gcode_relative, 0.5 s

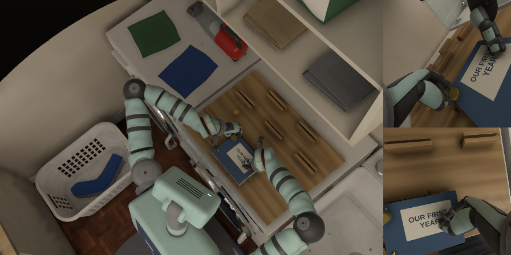R 425 91 911, -41 67 -62, 32 -53 -78, 0, tips 13 32 103, 18 41 105, 4 36 103. L 466 213 911, 0 0 -100, -95 30 0, 2, tips 4 -35 101, 20 -53 105, 5 -45 102. Base. Camera 144 -269 2485, 13 36 -92, 78 -61 -13

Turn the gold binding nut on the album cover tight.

T1 G91 G1 X0.0 Y-0.3 Z0.1
T2 G91 G1 X0.4 Y-0.2 Z0.4 A-0.3 B-0.1 C-6.2 S0.0
T2 M100 (thumb) 1.3 -2.4 -1.1
T2 M100 (index) 0.1 0.3 1.0
T2 M100 (middle) -0.7 2.8 0.3
